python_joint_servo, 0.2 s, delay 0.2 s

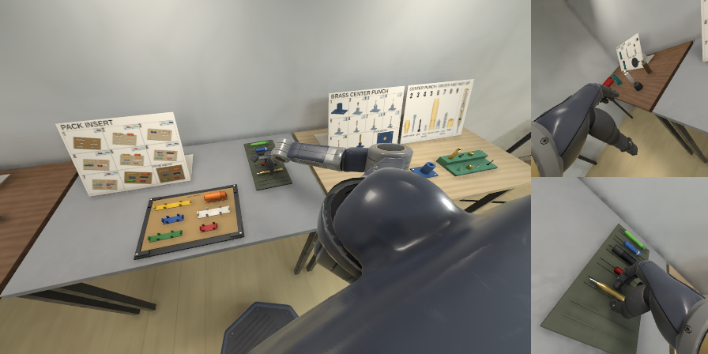R joints 74 75 -106 83 45 -47 56, 529 -444 23, 0 0 -100, 90 -43 0, 23, tips 15 28 124, 24 65 125, 6 67 125, -10 40 66, -21 39 59. L joints 20 36 13 118 -1 -94 -8, 484 425 255, 33 18 -93, -82 -43 -37, 96, tips 15 12 123, 21 -106 124, 4 -106 125, -13 -107 122, -28 -104 102. Torso joints 626. Base. Head -40 48. Camera 94 -51 626, 51 -43 -74, -64 -77 0
right.servo_j([1.289, 1.312, -1.852, 1.456, 0.789, -0.821, 0.976])
right.gripper.move(0.023)
right.move_thumb(0.015, 0.028, 0.124)
right.move_index(0.024, 0.065, 0.125)
right.move_middle(0.006, 0.067, 0.125)
right.move_ring(-0.010, 0.040, 0.066)
right.move_little(-0.021, 0.039, 0.059)
left.servo_j([0.349, 0.621, 0.235, 2.061, -0.026, -1.641, -0.147])
left.gripper.move(0.096)
left.move_thumb(0.015, 0.012, 0.123)
left.move_index(0.021, -0.106, 0.124)
left.move_middle(0.004, -0.106, 0.125)
left.move_ring(-0.013, -0.107, 0.122)
left.move_little(-0.028, -0.104, 0.102)
torso.move(0.626)
base.move(0.000, 0.000, 0.000)
head.move(-0.697, 0.837)

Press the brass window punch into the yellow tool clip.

right.gripper.move(0.022)
right.move_thumb(0.015, 0.030, 0.124)
right.move_index(0.023, 0.064, 0.125)
right.move_middle(0.006, 0.064, 0.125)
right.move_ring(-0.010, 0.040, 0.067)
right.move_little(-0.022, 0.039, 0.060)
